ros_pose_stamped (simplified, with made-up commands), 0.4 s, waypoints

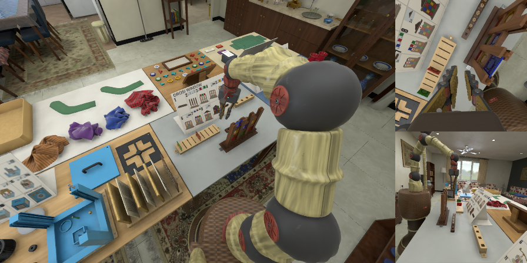R 557 50 259, 0 0 -100, -43 -90 0, 16. Base. Camera 6 193 877, 58 1 -81, 1 -100 0
pose: {position: {x: 0.5570, y: 0.0504, z: 0.2595}, orientation: {x: 0.976, y: -0.219, z: -0.001, w: 0.002}}
gripper: {position: 0.0160}
base: {forward: 0.0000, left: 0.0000, turn_left: 0.000}

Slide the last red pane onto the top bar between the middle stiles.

pose: {position: {x: 0.5605, y: 0.1392, z: 0.1815}, orientation: {x: 0.995, y: 0.098, z: -0.002, w: -0.001}}
base: {forward: -0.0001, left: 0.0001, turn_left: 0.000}
